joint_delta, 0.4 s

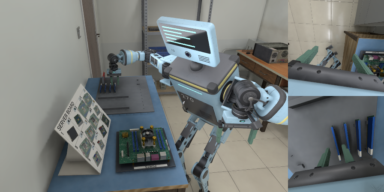R joints 120 114 -85 101 -89 93 -68, 259 -667 63, 0 0 -100, 82 -57 0, 38. L joints 151 75 -88 119 112 -113 93, 380 379 225, -1 0 -100, 71 -71 -1, 110. Torso joints 337. Base. Camera 1036 612 751, -57 -67 -48, -76 65 -1

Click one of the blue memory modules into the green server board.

R492494479497498472501494 B500500500
